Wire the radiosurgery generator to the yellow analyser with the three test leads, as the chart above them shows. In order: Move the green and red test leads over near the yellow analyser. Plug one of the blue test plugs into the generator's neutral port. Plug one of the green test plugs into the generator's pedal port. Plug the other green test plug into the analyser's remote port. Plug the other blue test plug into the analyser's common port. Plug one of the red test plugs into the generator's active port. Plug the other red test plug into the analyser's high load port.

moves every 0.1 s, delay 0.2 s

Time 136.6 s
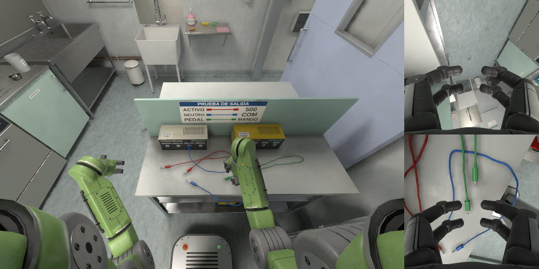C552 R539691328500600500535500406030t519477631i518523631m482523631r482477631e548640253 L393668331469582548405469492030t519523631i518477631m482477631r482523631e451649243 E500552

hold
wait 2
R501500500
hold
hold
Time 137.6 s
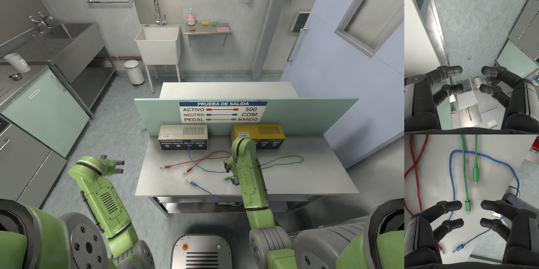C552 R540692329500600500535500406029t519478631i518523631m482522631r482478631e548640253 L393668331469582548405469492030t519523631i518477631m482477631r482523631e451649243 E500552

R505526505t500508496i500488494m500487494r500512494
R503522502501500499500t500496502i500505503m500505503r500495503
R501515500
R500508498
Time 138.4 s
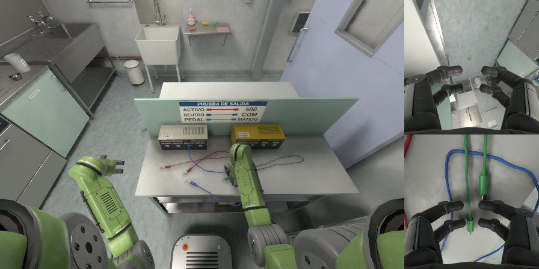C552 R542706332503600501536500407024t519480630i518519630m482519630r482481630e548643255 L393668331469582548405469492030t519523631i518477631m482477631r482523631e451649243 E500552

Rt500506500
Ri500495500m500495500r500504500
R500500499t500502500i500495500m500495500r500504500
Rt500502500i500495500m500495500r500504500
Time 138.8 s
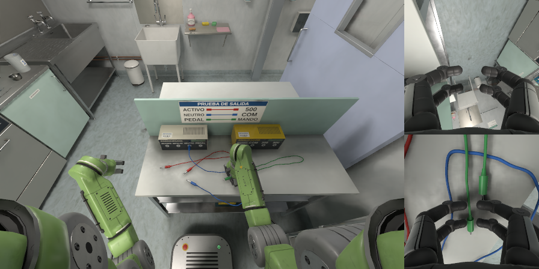C552 R542706332503600501536500407013t519486630i518515630m482515630r482484630e548643254 L393668331469582548405469492030t519523631i518477631m482477631r482523631e451649243 E500552

Rt500503500i500495500m500495500r500504500
Rt500503500i500495500m500495500r500505500
Rt500504500i500495500m500501500r500499500
Rt500504500i500495500m500500499r500499500
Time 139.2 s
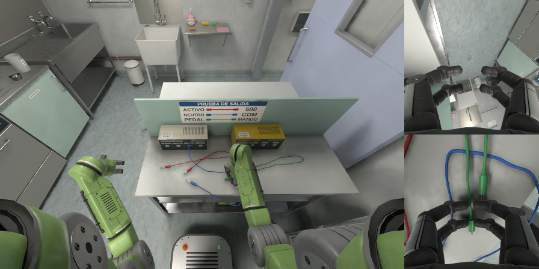C552 R542706332503600501536500407005t519489630i518510631m482511631r482487631e548644255 L393668331469582548405469492030t519523631i518477631m482477631r482523631e451649243 E500552

Rt500504500r500500499
Rt500504500i500495500
Rt500504500i500494500
Rt500505499i500494499
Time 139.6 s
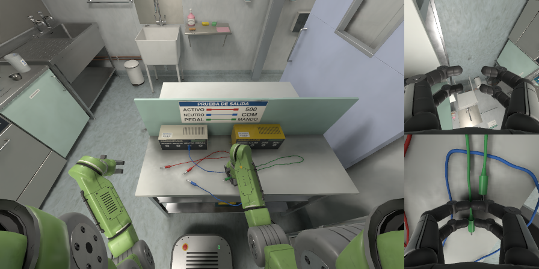C552 R542706332503600501536500407000t519492631i518506631m482511631r482486631e548644255 L393668331469582548405469492030t519523631i518477631m482477631r482523631e451649243 E500552

Rt500506496i500491494m500493497r500507497
Rt500516487i500477480m500478485r500522486
Rt500524478i500467465m500468472r500532473
R500497500t500526475i500465460m500465467r500535468
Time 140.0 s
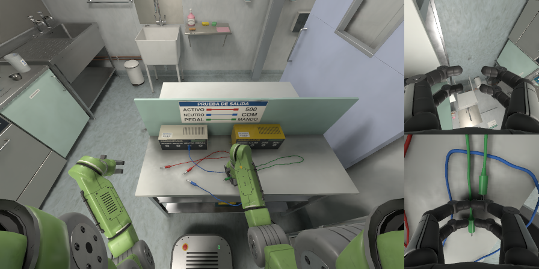C552 R542706332503600501536500407000t519493633i518505633m482511631r482487630e548644255 L393668331469582548405469492030t519523631i518477631m482477631r482523631e451649243 E500552

R500488501i500464460
R501478505r500536468
R500473517
R499475528500502500500
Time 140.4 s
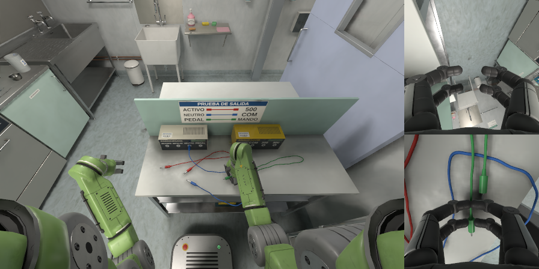C552 R542703332503600501536500407000t519493632i518505633m482511631r482487631e548643255 L393668331469582548405469492030t519523631i518477631m482477631r482523631e451649243 E500552

R494482527500508500500r500536467
R489490520500515500500
R486496511500518500500
R485498504501518501500
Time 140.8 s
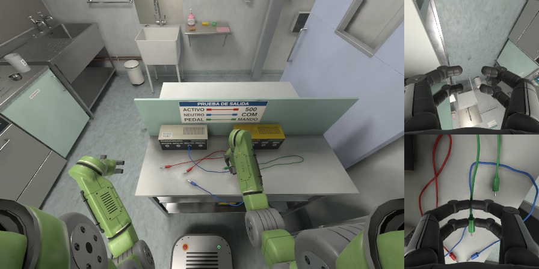C552 R540694343503600500528500404000t519493632i518505633m482511631r482487631e547639265 L393668331469582548405469492030t519523631i518477631m482477631r482523631e451649243 E500552

R485499500501518501500
R486499501501519501500 L501499498
R486499502500519500500
R486499502500518500500
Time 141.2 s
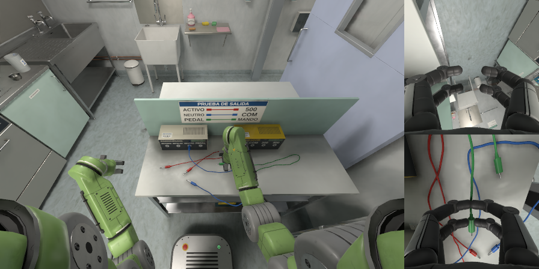C552 R533693345502600500497501400000t519493632i518505633m482511631r482487631e545639270 L393668331469582548405469492030t519523631i518477631m482477631r482523631e451649243 E500552

R486499502500518501500
R486499502500519501500
R485499502500519500500t498523478i500467463m500465466
R485499501501518500500
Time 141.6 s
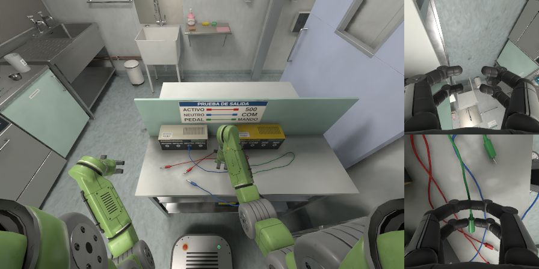C552 R527693346502600500469500405000t520495631i518503631m482511631r482487631e543639272 L393668331469582548405469492030t519523631i518477631m482477631r482523631e451649242 E500552

R486499501501518501500i500466463
R486499502500519501500
R486499502500519501500t501523478
R486499502500518500500
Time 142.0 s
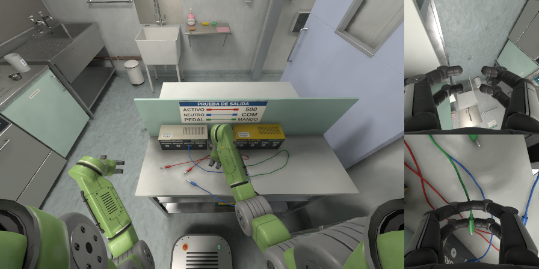C552 R521693348501600500447501415000t517495631i518504631m482511631r482487631e541640273 L393668331469582548405469492030t519523631i518477631m482477631r482523631e451649242 E500552

R486499502500518500500t501520481i500469469m500467471r500533472
R486499502500519501500t501517485i500474475m500471477r500529478
R486499501501519501500t501513488i500478481m500475482r500524483
R486499501501518500500t501509491i500484486m500481487r500519487
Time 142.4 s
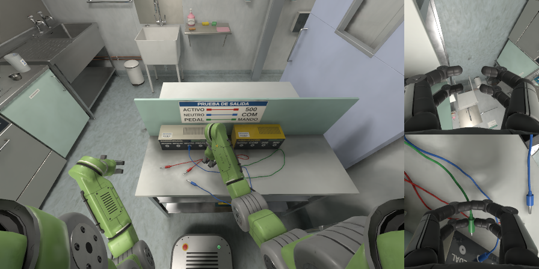C552 R515693349501600499426500433000t517495631i518504631m482511631r482487631e538639276 L393668331469582548405469492030t519523631i518477631m482477631r482523631e451649242 E500552

R486499501500518500500t501505495i500490492m500486492r500514492
R486499502500519501500t500500498i500497497m500492496r500507496
R486499502501519501500t500498500i500500499m500495498r500505498
R486499502501518500500i500500499
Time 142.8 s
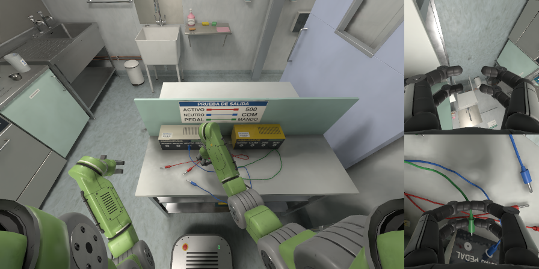C552 R508693350501600499410501456000t519493629i518504630m482511631r482487631e536639278 L393668331469582548405469492030t519523631i518477631m482477631r482523631e451649242 E500552

R486499502500518501500
R486500502500518501500m500495497
R488503506500517501500t500504497i500493495m500489494r500511494
R490507511500515500500t500514489i500480482m500476481r500524482
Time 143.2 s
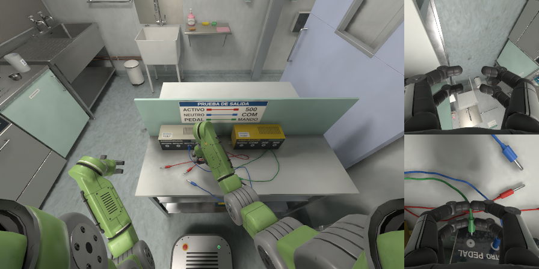C552 R502693351500600500402500483000t518491630i518505630m482511632r482487632e533638281 L393668331469582548405469492030t519523631i518477631m482477631r482523631e451649242 E500552

R494509515501509500500t500517486i500476477m500471476r500529476
R498510514t500512491i500482484m500475481r500525482
R501507508t500508494i500486490m500481487r500520487
Rt500503498i500493495m500486491r500514491
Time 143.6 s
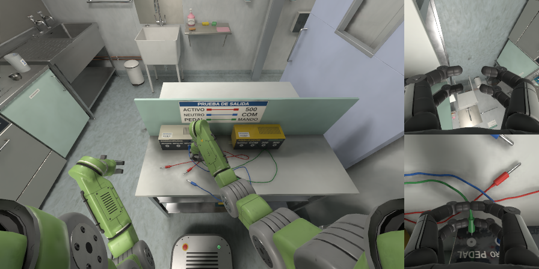C552 R498697357500600500400500500000t518494627i518503628m482511631r482487632e530636286 L393668331469582548405469492030t519523631i518477631m482477631r482523631e451649242 E500552

Rt500499500i500499499m500492495r500508495
Rt500497501i500503501m500495497r500505497
R501499499t500497501
Rt500498501
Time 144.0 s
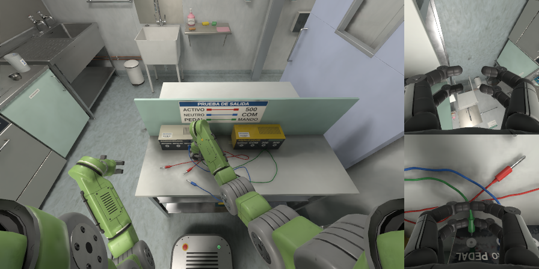C552 R498698358500600500400500500000t518492628i518504628m482511632r482487632e529635287 L393668331469582548405469492030t519523631i518477631m482477631r482523631e451649242 E500552

R501499500t500505498i500492495m500488493r500513493
R501496503499501500500t500516490i500478483m500475481r500526481
R501493506498501500500t500523481i500470469m500466466r500535467
R501493508498501501500t500518485i500475475m500468470r500533471
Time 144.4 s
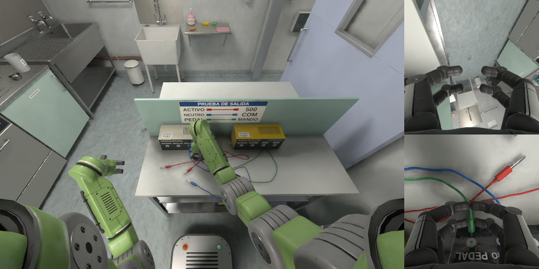C552 R498698358500600500400500500000t518492628i518504628m482511631r482487631e529635287 L393668331469582548405469492030t519523631i518477631m482477631r482523631e451649242 E500552

R501496507t500514489i500479481m500471476r500529477
R501498507500500500500t499509492i500483486m500476482r500525482
R501500505t499505495i500488491m500481487r500519487
R501498504t500501498i500494496m500486492r500514492
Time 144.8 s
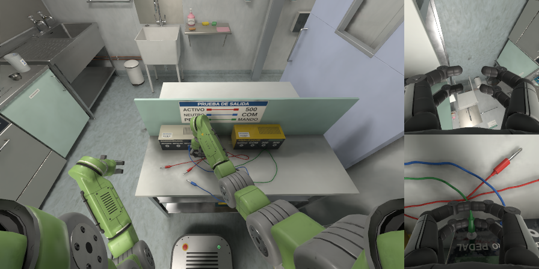C552 R498696362500600497400500501000t518494627i518504627m482511631r482487631e528632292 L393668331469582548405469492030t519523631i518477631m482477631r482523631e451649242 E500552

Rt500497501i500501501m500492496r500507496
Rt500496502i500504502m500495497r500505497
hold
Rr500504498
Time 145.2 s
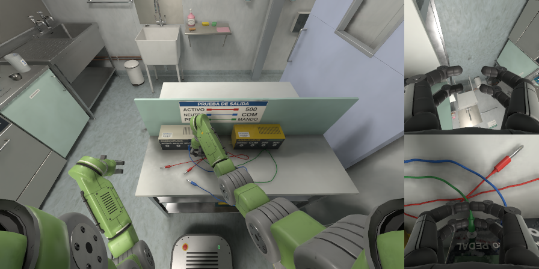C552 R498696363500600498400500501000t518491628i518504628m482511632r482487631e528631294 L393668331469582548405469492030t519523631i518477631m482477631r482523631e451649243 E500552

R500500500t500503499i500498499m500497498r500504498
R500499503t500505499i500496498m500496498
R501499506t500506499i500494498m500496498r500504498
R501499507t500497502i500503503m500499502r500501502
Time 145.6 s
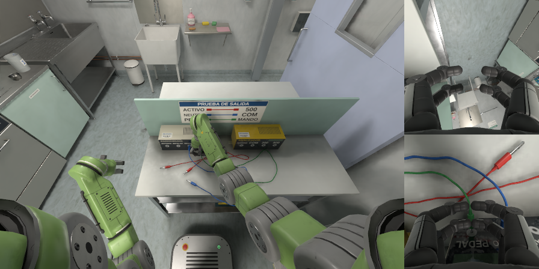C552 R498696364500600498400500501000t518490628i518506628m482506628r482492629e528631293 L393668331469582548405469492030t519523631i518477631m482477631r482523631e451649242 E500552

R501499507t500499502i500503503m500499502r500502502
Rr500503502
R501500498i500500501r500504501
R501499492t500502500i500499500m500498500
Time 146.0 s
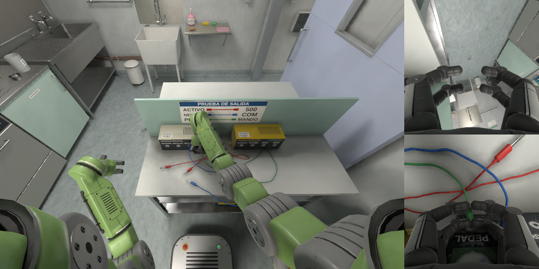C552 R498696367500600498400500501001t518490630i518507630m482506631r482492631e527628297 L393668331469582548405469492030t519523631i518477631m482477631r482523631e451649242 E500552

R501499490t500503500r500503499
R501499493t500507494i500488491m500485490r500515489
Rt500516487i500475478m500472476r500527476
Rt501520481i500470469m500467466r500533466
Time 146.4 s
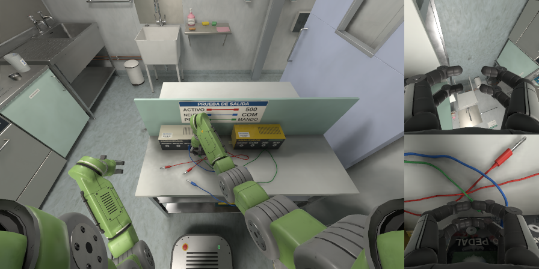C552 R498696365500600498400500501000t518493630i518506630m482506631r482494631e528630294 L393668331469582548405469492030t519523631i518477631m482477631r482523631e451649242 E500552

Rt501516486i500474477m500471473r500529473
R501499499t500512490i500479482m500476479r500525479
R501492494t499508493i500485487m500482484r500518484
R501482488t499496499i500501497m500499495r500502495
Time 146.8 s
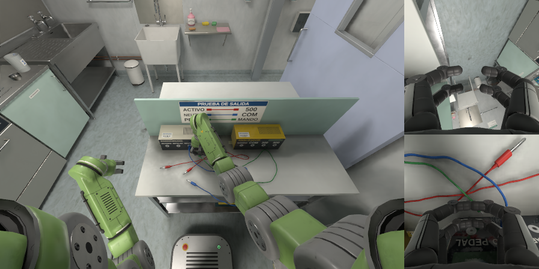C552 R498696365500600498400500501000t519494628i518504628m482505630r482495630e528630294 L393668331469582548405469492030t519523631i518477631m482477631r482523631e451649242 E500552

R502474481501499500500t500485503i500516502m500515500r500486500
R502470478502497501500t500483504i500519503m500518501r500482501
R504479482505493502500t500488504i500516504m500516503
R506492489508489503500t500496501i500507502m500508502r500492502
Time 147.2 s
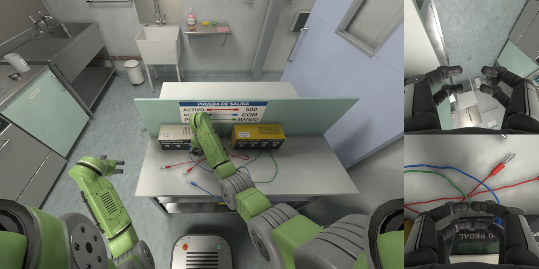C552 R498688359499600499400499500008t518486629i518510628m482510628r482490629e529632290 L393668330469582548405469492030t519523631i518477631m482477631r482523631e451649242 E500552

R507502494509486503500m500502501r500498501
R507506497510486503500i500499500m500499500r500501500
R506508497510486504500t500501500
R506508497511486504500
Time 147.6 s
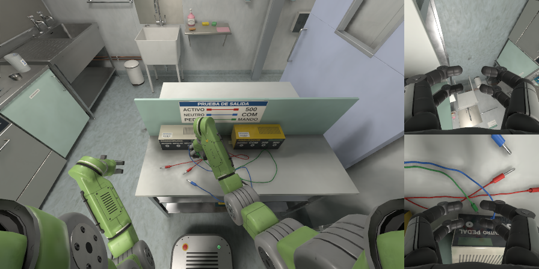C552 R500685356494599511402496483027t518478631i518522631m482522631r482478631e533638281 L393668331469582548405469492030t519523631i518477631m482477631r482523631e451649243 E500552

R507507497511486504500t500502500i500499500m500499500r500501500
R507507497511486504500m500499500r500501500
R507508497511486504500i500499500r500501500
R507508497511486504500t500501500i500499500m500498500r500502500
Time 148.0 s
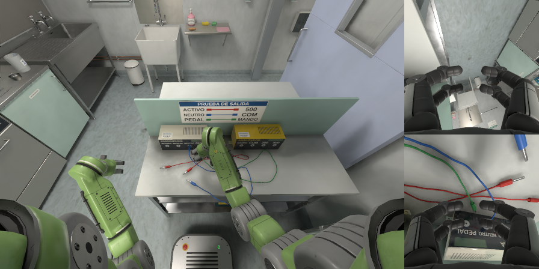C552 R502688355485596524408495462025t518480631i518521631m482521631r482479630e538644271 L393668331469582548405469492030t519523631i518477631m482477631r482523631e451649242 E500552

R507507497510487504500i500499500
R506507498510488504500m500499500r500501500
R505506498508490503500
R503504498506493502500
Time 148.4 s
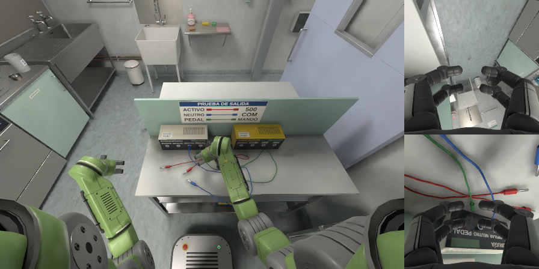C552 R504691355474590534417497444023t518481631i518520631m482519631r482481630e543648262 L393668331469582548405469492030t519523631i518477631m482477631r482523631e451649243 E500552

R502501498503496501500
R501500499
hold
hold
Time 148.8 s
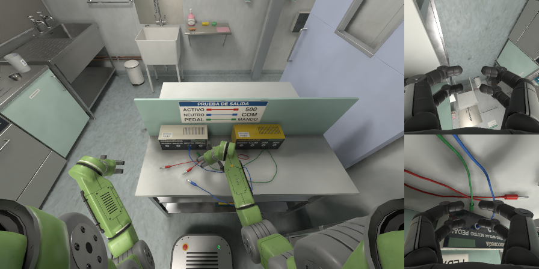C552 R505693355468587538423500436022t518481631i518519631m482519630r482481630e545649257 L393668331469582548405469492030t519523631i518477631m482477631r482523631e451649243 E500552

R501505499497499497500
R501514499495498495500
R500522500494497495500
R500525499495497495500
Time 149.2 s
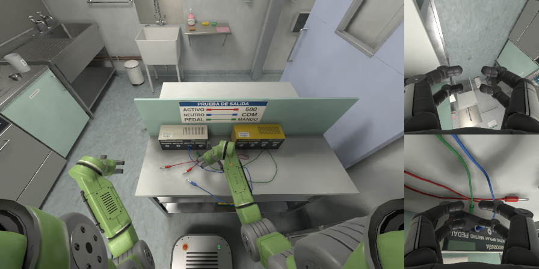C552 R506696355471589534424500435022t518481631i518519631m482519630r482481630e544649260 L393668331469582548405469492030t519523631i518477631m482477631r482523631e451649243 E500552

R500520499497498497500
R501514499
R501508499
hold
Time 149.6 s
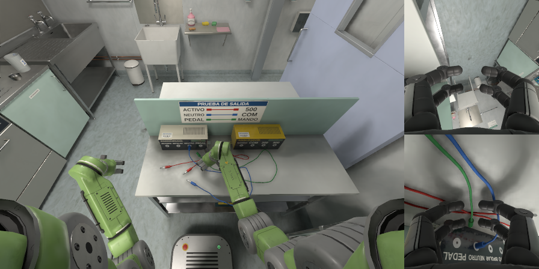C552 R506704354474592528426500432022t518481631i518519631m482519630r482481630e544648262 L393668331469582548405469492030t519523631i518477631m482477631r482523631e451649242 E500552

hold
R501499499t500502500i500497500m500497500r500503500
Rt500505500i500495500m500495500r500505500
Ri500495500
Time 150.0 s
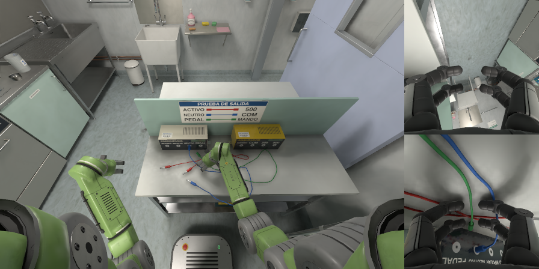C552 R506706355474592528426500433022t518481631i518519631m482519630r482481630e543649263 L393668331469582548405469492030t519523631i518477631m482477631r482523631e451649243 E500552

Rt500504500i500495500m500495500r500505500
Rt500503500i500495500m500495500r500505500
Rt500503500i500495500m500495500r500505500
Rt500503500i500495500m500495500r500505500
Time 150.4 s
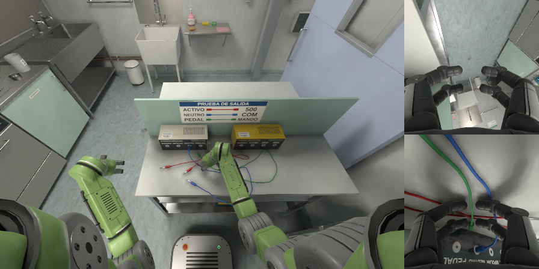C552 R506706355474592528426500433012t518486631i518514631m482514631r482486630e544649262 L393668331469582548405469492030t519523631i518477631m482477631r482523631e451649242 E500552

Rt500504500i500495500m500495500r500505500
Rt500504500i500495500m500495500r500505500
Rt500504500i500495500m500495500r500505500
Rt500505500i500494500m500495500r500505500
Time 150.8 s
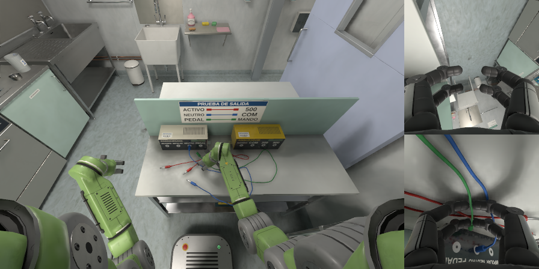C552 R506706355474592528426500433002t518490631i518508631m482507631r482493631e544649263 L393668331469582548405469492030t519523631i518477631m482477631r482523631e451649243 E500552

Rt500505499i500494499m500494499r500506499
Rt500501499i500498499m500494499r500506499
Rt500509493i500486490m500486491r500514491
Rt500515489i500478484m500479484r500521484
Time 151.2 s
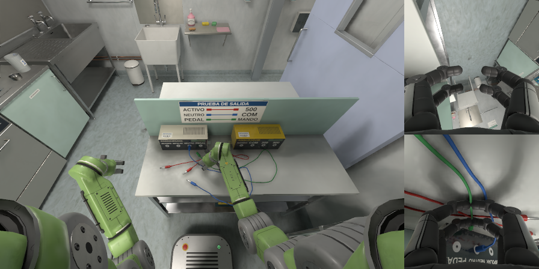C552 R506705355474592529426500433000t518492633i518507633m482506633r482494632e543649263 L393668331469582548405469492030t519523631i518477631m482477631r482523631e451649243 E500552

Rm500479483
Ri500480486
hold
Rt500514490i500479485m500479484r500521484
